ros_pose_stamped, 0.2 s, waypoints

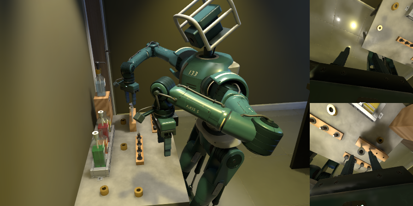R 355 -298 194, -1 0 -100, 58 -82 0, 42. L 337 344 327, 0 0 -100, 0 -100 0, 68. Base. Camera 516 990 821, -21 -87 -45, -97 25 -3
right_pose: {position: {x: 0.3549, y: -0.2979, z: 0.1937}, orientation: {x: -0.953, y: -0.302, z: 0.002, w: 0.002}}
right_gripper: {position: 0.0417}
left_pose: {position: {x: 0.3368, y: 0.3436, z: 0.3268}, orientation: {x: -1.000, y: -0.001, z: -0.002, w: 0.000}}
left_gripper: {position: 0.0679}
base: {forward: 0.0000, left: 0.0000, turn_left: 0.000}

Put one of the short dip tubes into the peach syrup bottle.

right_pose: {position: {x: 0.3553, y: -0.2970, z: 0.1817}, orientation: {x: -0.953, y: -0.302, z: 0.002, w: 0.002}}
left_pose: {position: {x: 0.3368, y: 0.3434, z: 0.3268}, orientation: {x: -1.000, y: -0.001, z: -0.002, w: 0.000}}
base: {forward: 0.0000, left: -0.0001, turn_left: 0.000}
